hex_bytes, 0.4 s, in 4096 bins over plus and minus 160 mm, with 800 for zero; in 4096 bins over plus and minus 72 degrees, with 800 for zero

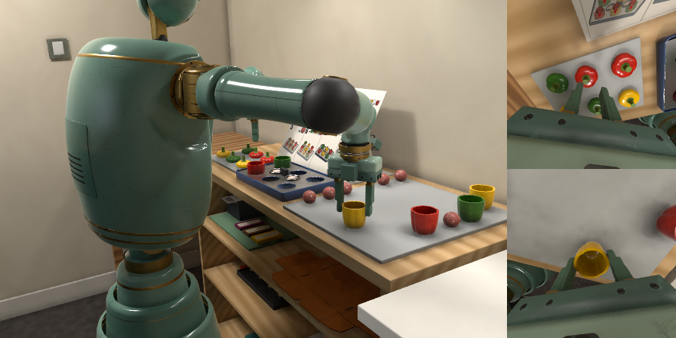R 208 389 999, 0 100 0, 85 0 -52, 56. L -13 354 1674, -1 100 0, -7 0 -100, 31. Base. Camera 1244, -2 27 96, 100 6 0

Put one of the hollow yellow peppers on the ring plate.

7F47FE795800800800873800800800800800800B7C800800800
